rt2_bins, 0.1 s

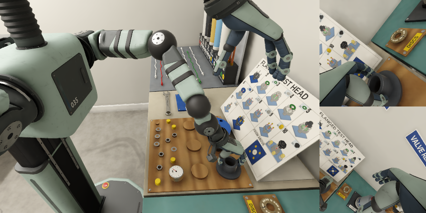R 539 -97 427, 0 0 -100, 100 0 0, 81, tips 13 -10 103, 18 89 104, 3 90 105, -11 90 102. L 596 -7 38, 0 0 -100, -99 -11 0, 47, tips 13 -8 105, 19 -68 105, 5 -66 105, -8 -34 56. Base. Camera 425 -406 573, -12 80 -59, 99 11 -6

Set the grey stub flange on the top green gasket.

0 128 128 128 128 128 128 0 128 128 128 128 128 128 128 128 128 128 128 128 128 128 128 128 128 128 127 128 130 128 128 129 128 128 127 128 128 128 128 128 128 128
